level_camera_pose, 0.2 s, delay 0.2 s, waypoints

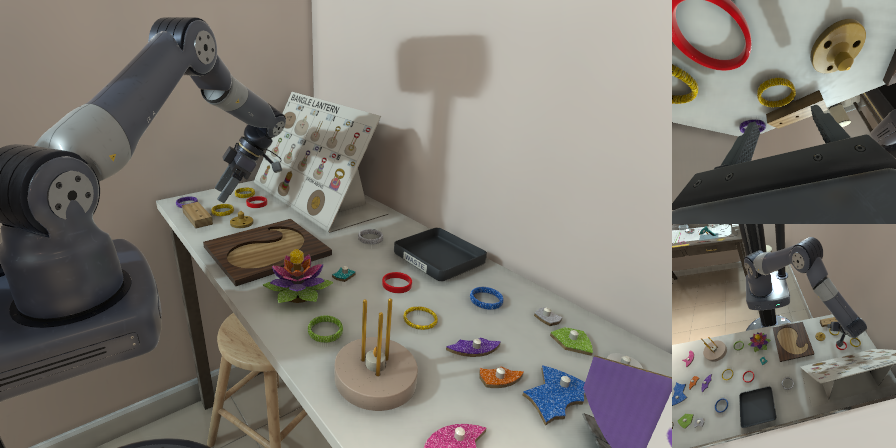R -301 427 1079, -58 79 -20, 31 -1 -95, 76. Base. Camera 1286, 0 44 90, 100 0 0
R425607520442579480531499405076 B500500500

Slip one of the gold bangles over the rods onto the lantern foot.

R424608521442579480531499405076 B500501500
